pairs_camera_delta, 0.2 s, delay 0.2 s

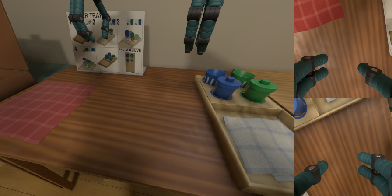R 107 -117 210, -1 78 62, -49 54 -69, 45, tips 0 -31 146, 12 30 147, -12 31 147. L -164 -207 331, 0 79 62, 48 -54 69, 44, tips 0 31 145, 12 -31 147, -12 -30 147. Base. Head 30 38. Camera 261, 0 -79 -62

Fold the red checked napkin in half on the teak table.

R: position x=+0 y=+0 z=+0 rotation rx=+0.1 ry=+0.2 rz=+0.0 thumb thumb_x=+0 thumb_y=+0 thumb_z=+0 index index_x=+0 index_y=+0 index_z=+0 middle middle_x=+0 middle_y=+0 middle_z=+0 | L: position x=+0 y=+0 z=+0 rotation rx=+0.1 ry=+0.0 rz=+0.1 grip=+1 thumb thumb_x=+0 thumb_y=+0 thumb_z=+0 index index_x=+0 index_y=+0 index_z=+0 middle middle_x=+0 middle_y=+0 middle_z=+0 | base forward=-19 left=+58 turn_left=+5.1 | head pan=-0.1 tilt=+0.0
